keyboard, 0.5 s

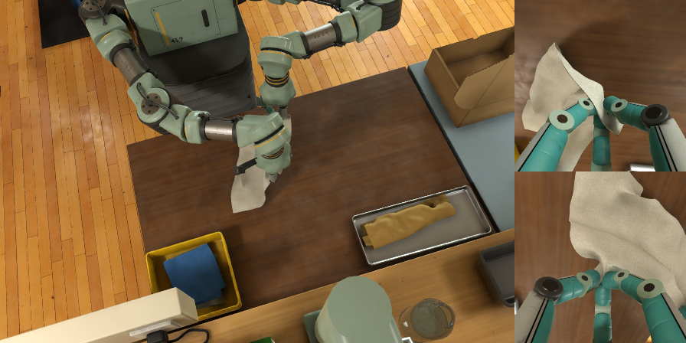R -30 1018 477, 2 99 13, 5 -13 99, 2, tips 0 -9 146, 6 7 146, -6 7 146. L -17 1023 640, -1 100 -8, 63 7 77, 0, tips 0 12 147, 5 -2 149, -5 -1 148. Base. Camera 1953, -7 91 42, 100 7 0

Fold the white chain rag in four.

R> a47 r52 s16 k1 e17 l5 x2 L> d7 r50 s33 k2 e10 l4 z34
